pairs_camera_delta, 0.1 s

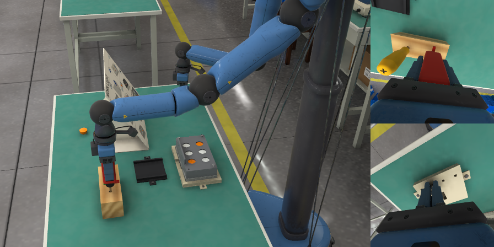R -11 -137 2105, -1 83 56, -6 56 -83, 8. L -246 153 1443, -1 83 56, 21 55 -81, 46. Base. Camera 1089, 1 -83 -56

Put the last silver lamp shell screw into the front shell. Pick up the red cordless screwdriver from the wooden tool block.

R: position x=+0 y=-10 z=-7 grip=-8 | L: position x=+0 y=-12 z=-8 rotation rx=+0.2 ry=+0.1 rz=+0.0 grip=-10 | base forward=+0 left=+0 turn_left=+0.0
